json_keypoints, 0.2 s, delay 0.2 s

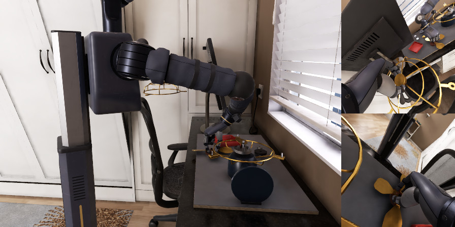R 482 -73 37, -1 0 -100, -89 45 0, 5, tips 15 32 125, 15 62 125, 6 43 74, -10 40 66, -21 39 59. L 404 322 325, 0 0 -100, -87 49 1, 33, tips 15 -24 124, 23 -71 126, 7 -72 125, -10 -43 56, -22 -42 51. Base. Camera -117 -932 454, 41 89 -23, 91 -42 -2
{"right": {"points": [483.0, -72.7, 157.3, 493.7, -78.5, 37.2, 471.0, -66.9, 37.4], "thumb": [15.1, 32.4, 124.7], "index": [15.2, 62.5, 125.4], "middle": [6.1, 43.1, 74.4], "ring": [-9.7, 40.2, 65.7], "little": [-21.3, 38.9, 59.4]}, "left": {"points": [404.8, 321.4, 445.4, 381.2, 334.8, 325.5, 427.3, 308.7, 325.2], "thumb": [15.2, -23.5, 124.3], "index": [22.7, -71.3, 125.6], "middle": [6.7, -71.8, 125.3], "ring": [-9.9, -43.2, 55.9], "little": [-21.8, -41.7, 51.1]}, "base": [0.0, 0.0, 0.000]}

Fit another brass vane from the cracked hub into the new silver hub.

{"right": {"points": [483.1, -72.8, 156.9, 491.4, -77.3, 36.9, 473.6, -68.2, 37.0], "thumb": [15.2, 39.8, 123.1], "index": [15.9, 55.5, 123.8], "middle": [6.1, 43.2, 73.4], "ring": [-9.7, 40.2, 65.3], "little": [-21.0, 39.0, 58.9]}, "left": {"points": [404.7, 321.1, 445.8, 387.7, 331.0, 325.9, 420.8, 312.2, 325.7], "thumb": [17.7, -42.6, 119.3], "index": [23.7, -61.7, 123.5], "middle": [4.7, -61.7, 121.2], "ring": [-10.0, -43.4, 55.7], "little": [-21.4, -41.7, 51.1]}}
